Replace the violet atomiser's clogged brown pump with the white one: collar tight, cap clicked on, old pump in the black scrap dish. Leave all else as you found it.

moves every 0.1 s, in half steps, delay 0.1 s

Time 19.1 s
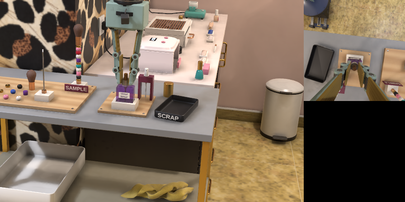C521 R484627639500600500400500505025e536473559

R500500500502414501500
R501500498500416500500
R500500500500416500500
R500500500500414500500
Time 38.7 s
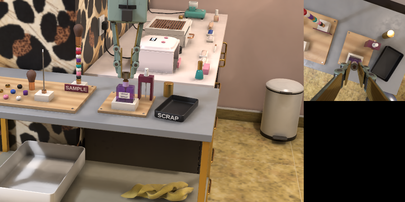C521 R484622639500600500600500500025e538470558

R499472502500514500500
R497464509500526500500
R493468525498534499500
R486494552498536499500
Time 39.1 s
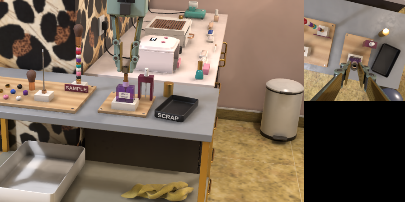C521 R483615641500600500599500484025e538468557

R480526576498538499500
R478564581500540500500
R480584574504540501500
R484598556506538502500
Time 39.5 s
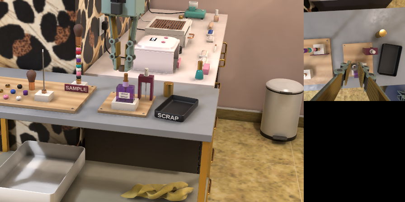C521 R480622654501600497592498460025e536482565

R487602542506538502500
R491592525506538502500
R496572511506536502500
R499548502506526502500
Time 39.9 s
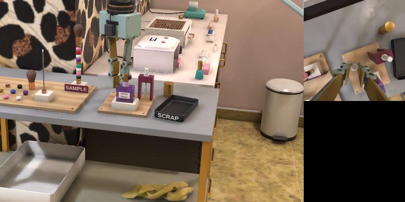C521 R478643661501600499575498434025e532503574

R500532500504514501515
R500516500
hold
hold
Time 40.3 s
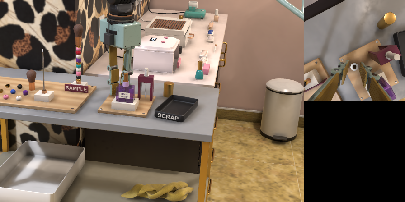C521 R478647661500600500571500430040e532504574

hold
hold
R500484500
R500464500497500503496
R501432496489500513500
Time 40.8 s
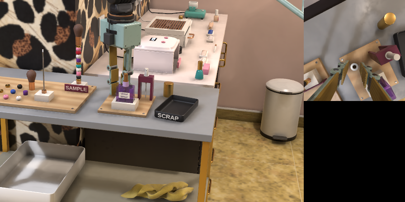C521 R478645662500600500571500430040e532502574

R504412489477500522500
R511396474471498528500
R518398455468498529500
R528412433466498530500
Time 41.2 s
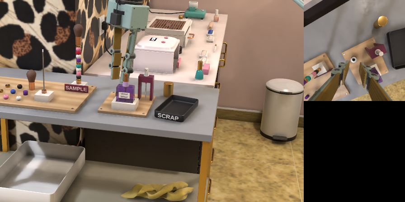C521 R479627658486598487571501430036e543491575

R532432422464498530500
R530466428463498532500
R523498442464498530500
R514530467465496528500
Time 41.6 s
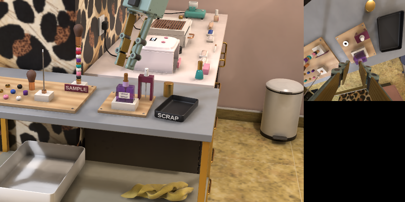C521 R485615643467589468572502430036e555484577

R503544486467496527500
R501542498477498517500
R501528498
R499512497
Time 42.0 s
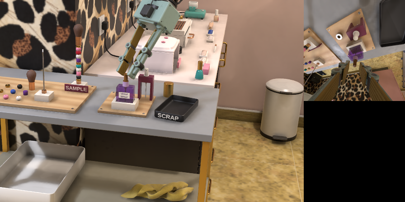C521 R486623641457577454573500431036e559498585

R500508500499500502500
hold
hold
R500500500500500500464
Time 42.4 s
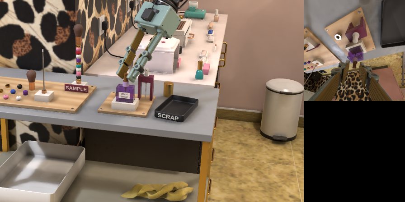C521 R485624641456577453573500431036e559498586

hold
hold
hold
hold
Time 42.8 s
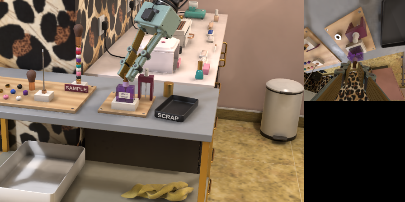C521 R485624641456577453573500431018e559498586

hold
R500498500
R500486500
R500468500
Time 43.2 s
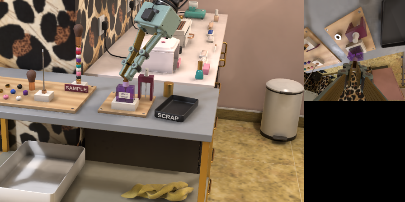C521 R485624641456576453573500431011e559498585

R502438501
R502416501
R500406500
R503416499501498498500
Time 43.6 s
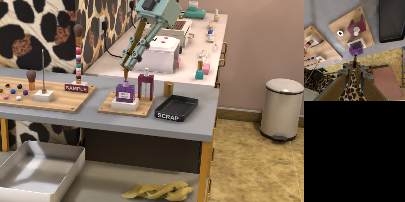C521 R486613641455577454572501431010e560491583

R515442493508496490500
R532466488519492481500
R543490481526490475500
R550504479529488472500
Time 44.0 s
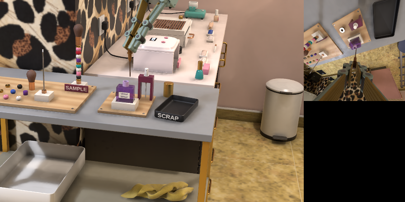C521 R490600639462583460574501433010e561475573

R552514478532488471500
R552520480532488471500
R551524482533490472500
R548530483533490472500
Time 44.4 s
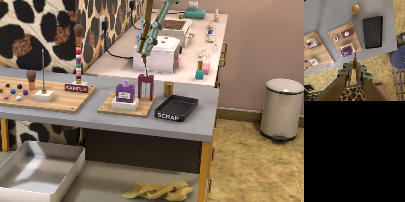C521 R499602635477594473579501438010e560463565

R547532483533490472500
R543536481533488472500
R540540482535488474500
R537542486534490476500
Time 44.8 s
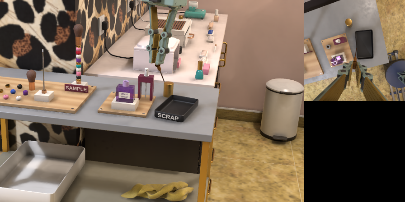C521 R509609632494600494583501444010e557453554

R534544487534490476500
R527546489533490478500
R521542488531492479500
R516538491528494482500
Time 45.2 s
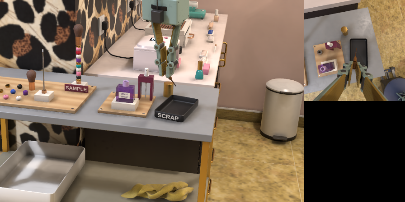C521 R517619629509598519587501451010e549448545

R513536494524494485500
R512536496522494487500
R510534495522494487500
R508536494523494489500
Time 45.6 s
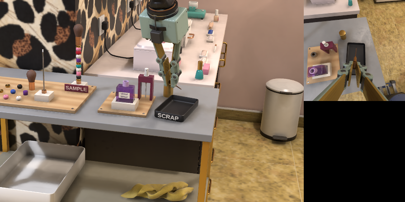C521 R520626628517592535589500455010e543451544

R506536496523494489500
R503538497524492487500
R503540497524492487500
R503540499525494490500
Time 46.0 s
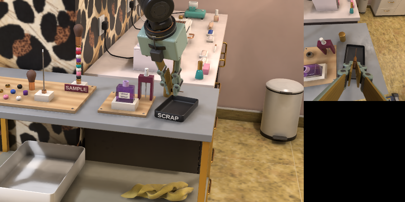C521 R521632627522586547591500458010e537455544

R501536498524494492500
R498528499517496493500
R498516499510498495500
hold
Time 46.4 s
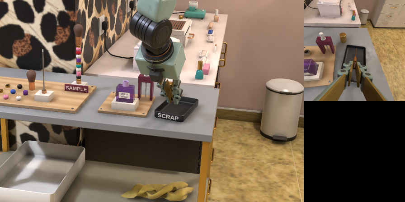C521 R522639627524576561593500462010e527465545

hold
R500502500
R500510500
R500520500
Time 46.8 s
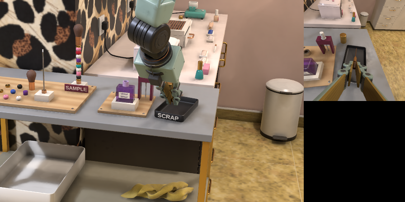C521 R521640627525575561593500462010e526465545

R500530500
R500534500
R500528500
R500518500499498502517
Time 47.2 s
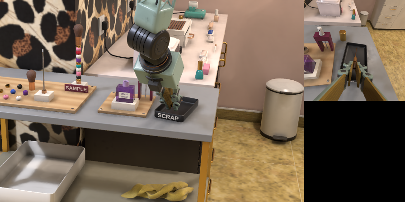C521 R522645627525575561592500462010e524469547

R500510500
R500504500
R498500499500500500500
hold
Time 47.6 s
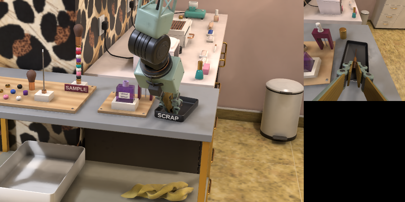C521 R521648627524575561593500463026e524471549

R500500500
hold
hold
hold
R500484500500500500508
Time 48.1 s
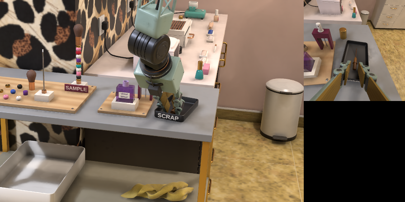C521 R521647627524575561593500463028e524471549

R500466500498500499500
R499446504490504503500
R497436508483510507500
R493430513480512510500
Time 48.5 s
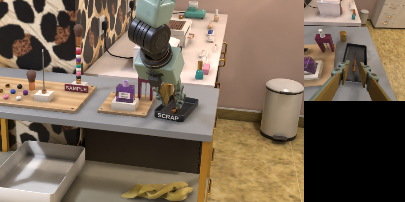C521 R521638628525579557592500460036e529462545

R485438518480510510500
R481448529480508510500
R480454533480510510500
R477456536481510510500
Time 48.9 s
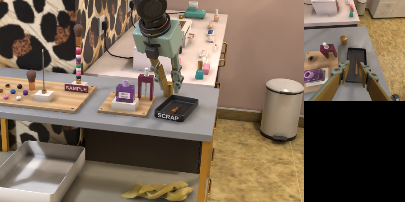C521 R518626633523587543589500454036e538454544

R472462543481510510500
R470468549481508510500
R466470554481508512500
R458474564478512515500
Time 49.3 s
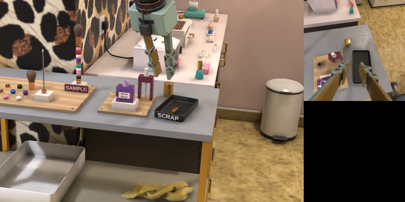C521 R512619642519593530585499448036e542456548

R452480576474514518500
R449496577473514522500
R456512571472514524500
R470532549477514524500
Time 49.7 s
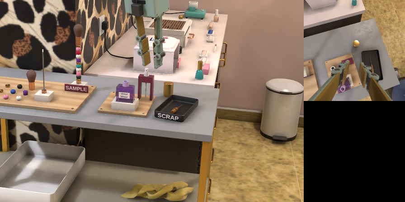C521 R502617657509599509579498439036e544470562

R485546524482512521500
R496544505491506514500
R500532500497502508500
R503520499
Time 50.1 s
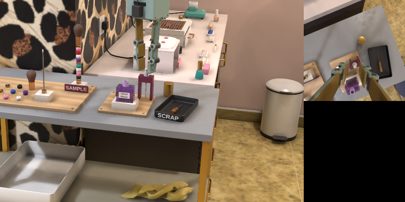C521 R500625660501600499576499435036e546480570

hold
hold
hold
R500500500500500500464
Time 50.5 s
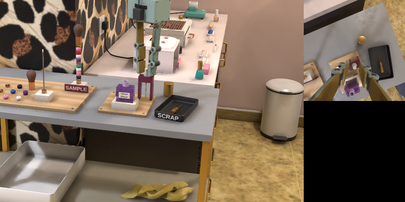C521 R500625660500600500576500435036e547480570

hold
hold
hold
hold
hold
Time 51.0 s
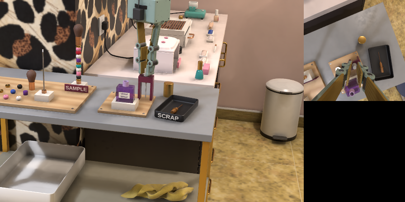C521 R500625660500600500576500435012e547480570

hold
hold
R500496500
R500484500
R500466500
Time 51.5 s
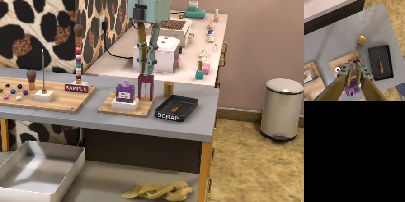C521 R500625660500600500576500435011e547480570

R500438500
R500416500
R500404500
R496414494
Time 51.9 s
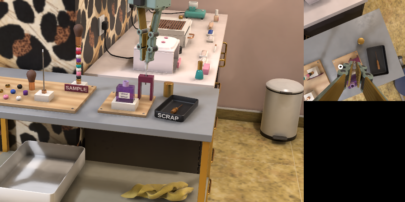C521 R500609660500600501576501435011e549471566

R485432478498502499500
R469452457
R451470436498502499500
R442488424498504499500
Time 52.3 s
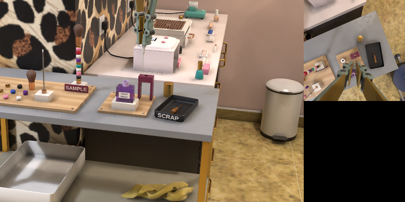C521 R494598652499600501575501434011e548463559

R441504426498504499500
R452516438498504499500
R469522461
R486520480497502501500
